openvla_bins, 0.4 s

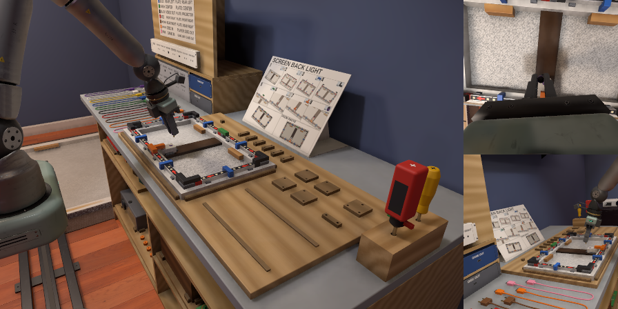R -193 -80 1088, 23 76 60, 67 32 -67, 12. Camera 502, 0 -90 -44

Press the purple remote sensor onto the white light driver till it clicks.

122 144 122 128 128 128 0
